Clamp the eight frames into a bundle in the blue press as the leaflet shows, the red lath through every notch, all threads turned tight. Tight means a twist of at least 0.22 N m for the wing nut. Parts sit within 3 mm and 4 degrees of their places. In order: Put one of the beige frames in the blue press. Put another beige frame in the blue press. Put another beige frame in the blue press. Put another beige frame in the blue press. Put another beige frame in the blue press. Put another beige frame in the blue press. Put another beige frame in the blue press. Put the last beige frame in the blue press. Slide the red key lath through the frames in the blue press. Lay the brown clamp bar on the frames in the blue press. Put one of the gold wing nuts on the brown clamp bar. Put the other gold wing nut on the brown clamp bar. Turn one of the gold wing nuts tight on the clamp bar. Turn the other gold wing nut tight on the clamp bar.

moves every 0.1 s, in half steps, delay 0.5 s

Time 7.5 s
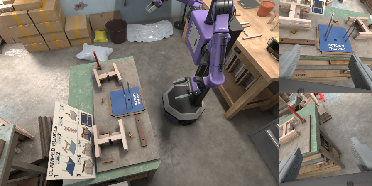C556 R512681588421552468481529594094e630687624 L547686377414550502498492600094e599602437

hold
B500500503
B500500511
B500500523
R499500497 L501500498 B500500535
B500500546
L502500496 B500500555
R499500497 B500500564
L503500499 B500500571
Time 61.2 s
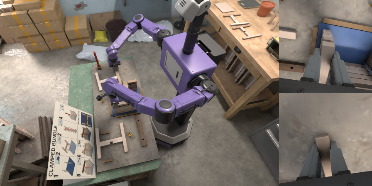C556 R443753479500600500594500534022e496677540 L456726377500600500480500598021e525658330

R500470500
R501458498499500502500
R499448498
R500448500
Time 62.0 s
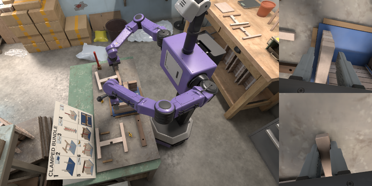C556 R443749479500600500594500534022e497676540 L456728377500600500480500598042e525659330

hold
hold
hold
R498492491498494501500 L500492500
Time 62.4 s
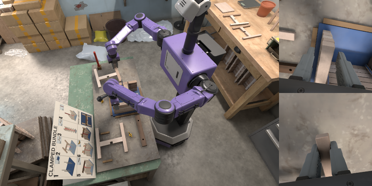C556 R443742479500600500594500534022e498674541 L456728377500600500480500598042e525659330

R497482481498484501500 L501484498502502501500
R495460465500470500500 L502472494503506503500e510494486
R493436450500458500500e467498477 L504464485506514508500e520490472
R488408437500446500500 L508460471508528515500e536496450
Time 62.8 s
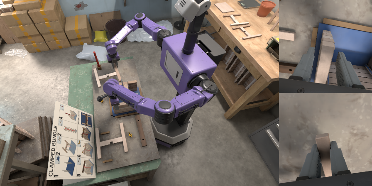C556 R443741479500600500594500534022e498674541 L456728377500600500480500598042e525659330

R489392427498436501500 L511462458513540522508e554496432
R489380418499432502500 L516472442517550527500
R492380413499432502500 L521484431521556530500
R499390404500430500500 L525500424521558530500
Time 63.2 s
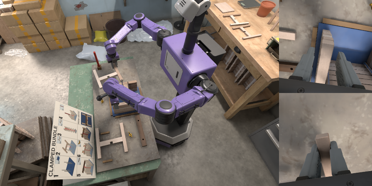C556 R442737475500600500589500545022e496674540 L456725376499600501482498598042e525658329

R503406397498428499500 L526510418521560530500
R512430387498428499500 L530522413521560530500
R516450380499430502500 L531528409522560533500
R525476376500432500500 L532538405522560533500
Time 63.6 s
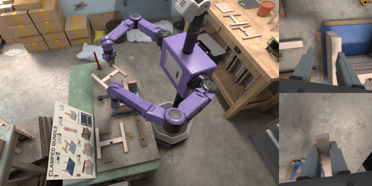C556 R440718462500600500565500576022e488671533 L458719369487598511507490599042e534658318

R529496377500434500500 L532542403522560533500
R529514394498446499500e468502419 L529546402520560532500
R522524417498458499500 L524548403520560532500
R514524450496476499500 L517548407520560532500
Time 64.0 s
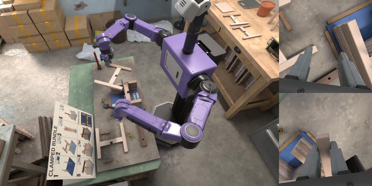C556 R441702444500600500526500597022e478663520 L463721354476592531546483587050e551664304

R507518475496486499500 L513546412519558530500
R503510490 L508540425516550527500
L503534443513540522500
L501526465508526515500
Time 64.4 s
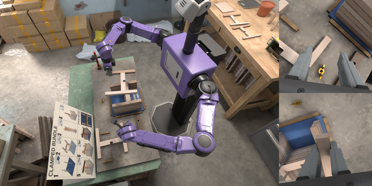C556 R446701423500600501488499599022e471659503 L469728336473581552577485562050e566673297

L499520481504514507500
L500510494501506504500
R501498502
R501498502501500498500
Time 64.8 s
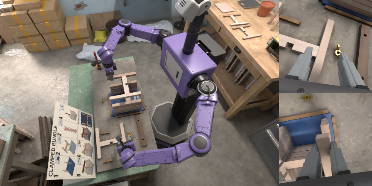C556 R448704418500600500479500598022e469661498 L472736321480570569595495532050e564679298

hold
hold
R500500500 L500504500
R502502501 L500510500
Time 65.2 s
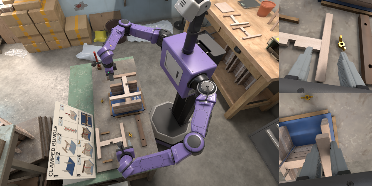C556 R448704418500600500479500598022e469661498 L471740318483566573597499523050e559682300

R504508501 L500522500
R505514503 L501530498498500499500
R503522503 L501538498
R502528501 L500540500
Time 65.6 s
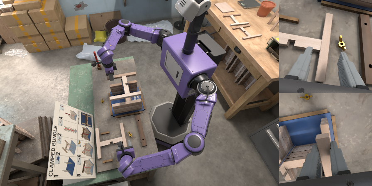C556 R448704418500600500479500598022e469661498 L471740318483567573597500523050e559682300

R500536500 L499536502
R498544499 L500530500
R498552499 L500518500
R500556500 L500512500
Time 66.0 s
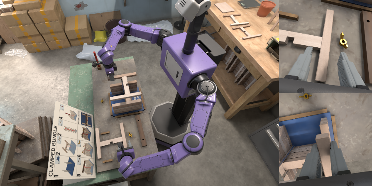C556 R448706418500600500479500598022e469662498 L472744317483567572597500523050e558683300

R500552500 L500504500
R500544500 L500502500500500500460
R500528500 L502500501500500500460
R502516501 L500500500500500500460
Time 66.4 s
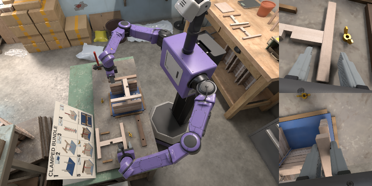C556 R448713418500600500479500598022e469665499 L471750317483567572597500523050e557686301

R502506501 L500498500500500500479
R502502501500502500521
hold
hold
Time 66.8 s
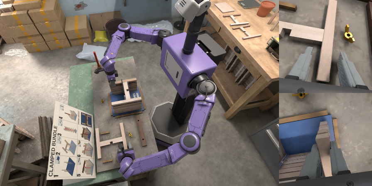C556 R448722418500600500479500598022e469669499 L471751317483567572597500523034e556687302

R500500500
hold
L500492500
L500484500
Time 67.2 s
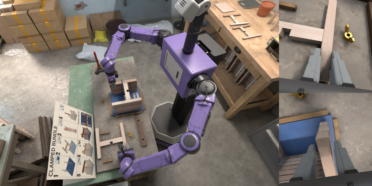C556 R448724418500600500480500598043e469670499 L471751317483567572597500523021e556687302

L500470500
L502458501
L502448501
L500448500
L500458500
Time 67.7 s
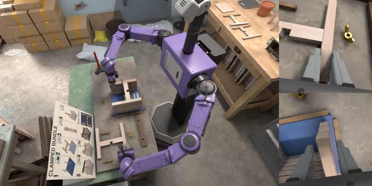C556 R448724418500600500480500598043e469670499 L471750317483567572597499523021e556687302

L500470500
hold
hold
hold
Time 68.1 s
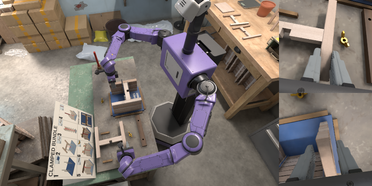C556 R448724418500600500480500598043e469670499 L472743317483568572597499523021e558684301

R499494502 L495490509501496502500
R499484504 L490480520501490502500
R492468512499500504500 L480464542499480502500
R485454525498500508500 L475448562500470500500
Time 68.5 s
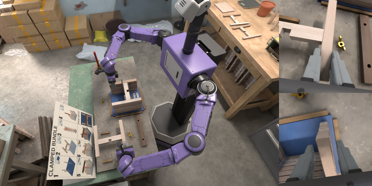C556 R448724418500600500480500598043e469670499 L471738317483567572597499523021e559681300

R470444548498498516500 L471432583502462501500
R456438571496500522503 L472422596501456502500
R444440593495500528500 L473418607501454502500
R434444606494500531500 L479422610501452502500e527482493
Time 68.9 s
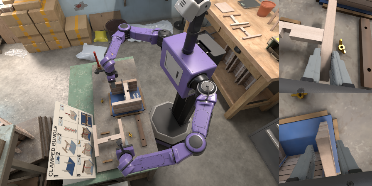C556 R448722418500600500480500598043e469670499 L470737319480567571596500527021e560681299

R431454616493500535500e556504598 L486426612502454501500
R428460619494500538500e565514598 L492430614502454501500
R430470622493500540500 L498434615502454501500
R428474621493500540500 L504438617502454501500
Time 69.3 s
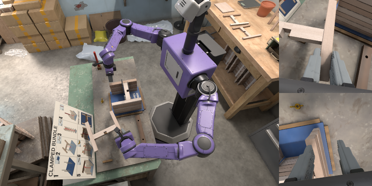C556 R442712427490600498480500598046e471666506 L465725334464568564587500549021e567678297

R427480623492500539500 L509444619502456501500
R426484621492500539500 L513448620501456502500
R425488618493500540500 L518456619501456502500
R425492610493500540500 L522460620501456502500
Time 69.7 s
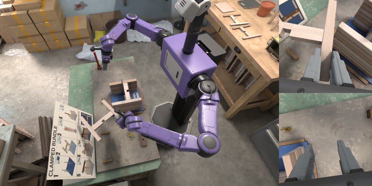C556 R429704447469595493479500598046e481665524 L462712354447568551569500572021e570674296

R431496593495500534500 L528466619502456501500
R443500572495500528500 L532472620502454501500
R463504544495500517500 L536482621500454500500
R479506523497500510500 L538492620499454502500
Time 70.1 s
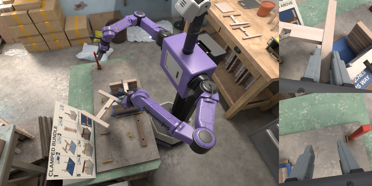C556 R416700469447584488479501598046e495669539 L463703375434567534546500589021e563666298

L541504617499454502500
R498502501 L541512608499456502500
L538520591500464500500
L529524568500474500500
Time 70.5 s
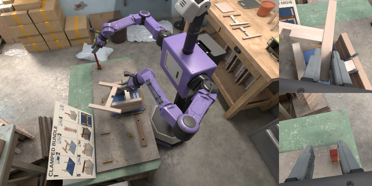C556 R404700485432572485479500598046e505672545 L468697396428567514519499598021e545655309

L518522540500484500500
L509518519499492502500
hold
hold
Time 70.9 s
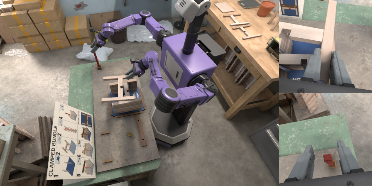C556 R402701487430570485479500598046e507672546 L475698417426567493490500599021e527643336

L502500501498500499500
hold
L500498500498498499500
hold
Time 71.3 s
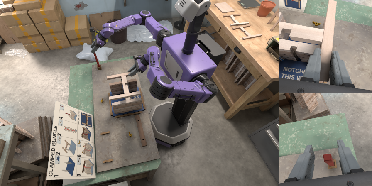C556 R402701487430570485479500598046e507672546 L478701425427567485480500598021e522641351

hold
hold
hold
R502504501 L502500499
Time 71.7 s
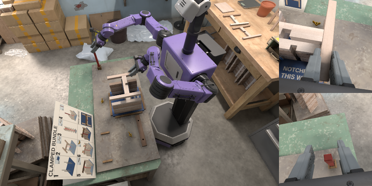C556 R402701487430570485479500598046e507672546 L478702425427567485480500598021e522641352

R502510501499502502500 L504502499
R502520501 L507506498
R502530499 L506508500
R502538499 L506514500
R502540499 L504520499499502502500
R502536501 L502530499
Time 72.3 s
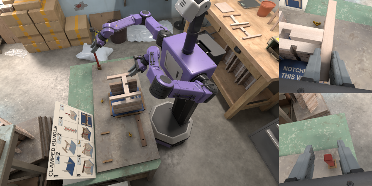C556 R402701487430570485479500598046e507672546 L478702425428567484479500598021e522641353

R502528501 L499536498
R500518500 L498540499
R500512500 L498542499
L500538500
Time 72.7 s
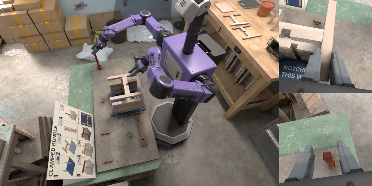C556 R402706487429569485480500598046e507673547 L479703424428567484479500598021e521642353

R502502501500502500460 L500534500
R500498500500502500460 L500522500
R501498498500500500461
L502504499
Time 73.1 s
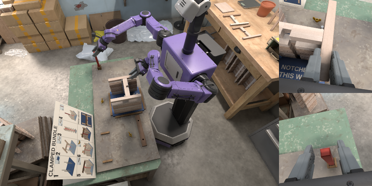C556 R403711487429569485480500598046e508673547 L479709424427567485480500598021e520645353

L502502501501500498521
hold
L500500500
hold
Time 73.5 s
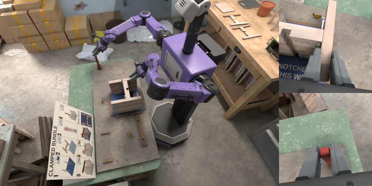C556 R403712487429569486480500598016e507673547 L478716424427567485480500598021e518648355

hold
R502494501
R502486501
R500472500
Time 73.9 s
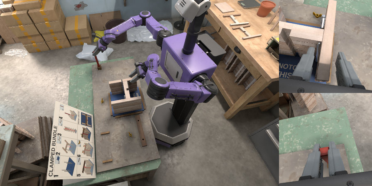C556 R402712487429569485480500598016e507673547 L479716424427567485480500598042e518648355

R500462500
R500456500
R500456500
R501464498
R501472498
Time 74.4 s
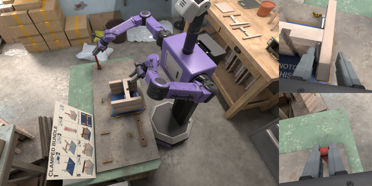C556 R403711487429569485480500598016e508673547 L479716424427567485480500598042e518648355

hold
hold
hold
R506492491 L504494501
